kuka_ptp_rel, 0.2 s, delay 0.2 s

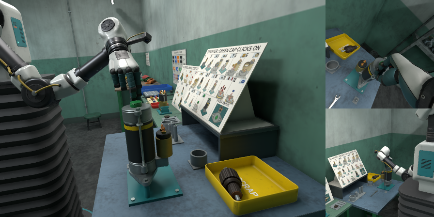R joints 30 11 93 -30 -108 65, 490 -405 252, 6 -4 -100, 14 -99 5, 0, tips 14 39 124, 23 48 124, 6 57 126, -11 43 55, -22 42 51. Torso joints 445. Base. Camera 461 -973 361, 18 95 -25, 98 -20 -7

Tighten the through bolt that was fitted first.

PTP_REL {A1 0.16, A2 0.16, A3 0.57, A4 0.23, A5 -0.24, A6 -1.16}
SET_thumb({thumb_x -0.6, thumb_y -5.6, thumb_z 2.4})
SET_middle({middle_x 0.4, middle_y 4.8, middle_z 2.9})
